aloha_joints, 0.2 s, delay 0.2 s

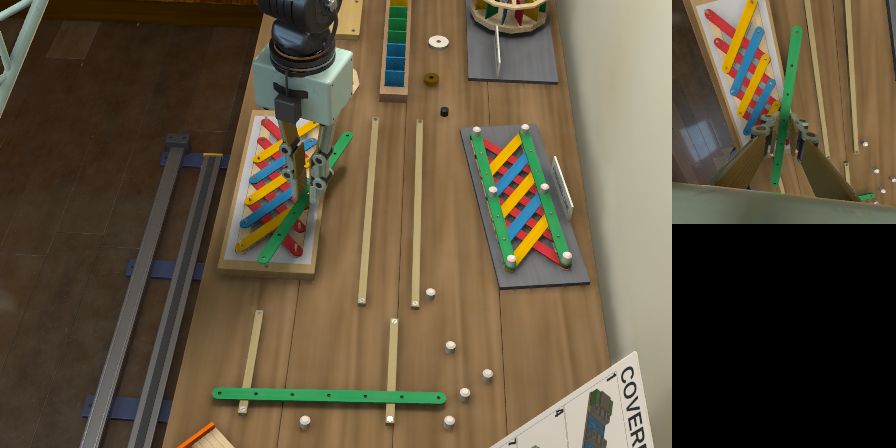R joints -58 40 107 -1 34 -11, 425 627 94, 0 -1 -100, 94 -34 1, 17. Torso joints 154. Camera 554 -378 1079, -6 68 -73, 100 8 0
[-1.014, 0.695, 1.872, -0.018, 0.585, -0.194, 0.10, 0.154]

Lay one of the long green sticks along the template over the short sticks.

[-1.064, 0.748, 1.767, -0.007, 0.627, -0.454, 0.08, 0.154]
